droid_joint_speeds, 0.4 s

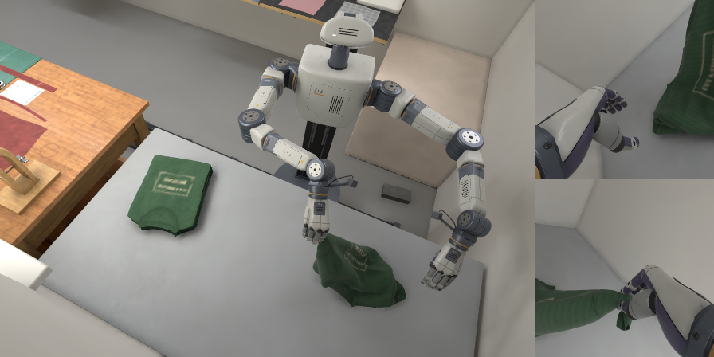R joints 94 5 -79 67 48 -68 54, 724 76 314, 28 6 -96, 94 20 29, 2, tips 14 35 125, 21 52 126, 3 52 126, -13 48 122, -28 49 109. L joints 92 62 -93 63 110 -46 -27, 689 473 202, 16 -5 -99, -93 33 -17, 64, tips 15 -7 124, 21 -86 125, 4 -87 126, -12 -87 122, -28 -89 109. Torso joints 673. Base. Camera 1175 -4 1299, -53 -12 -84, -27 96 4

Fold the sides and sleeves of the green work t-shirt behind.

[0.24, 0.00, 0.06, -0.01, 0.07, -0.08, -0.02, 1.00, 0.000, 0.000, 0.000, 0.000, 0.000, 0.000, 0.000, 0.000, 0.000, 0.000, 0.000, 0.000, 0.000, 0.000, 0.000, 0.01, 0.00, 0.00, 0.00, 0.00, -0.01, 0.00, 0.33, 0.000, 0.000, 0.000, 0.000, 0.000, 0.000, 0.000, 0.000, 0.000, 0.000, 0.000, 0.000, 0.000, 0.000, 0.000, -0.006, 0.000, 0.000, 0.000]
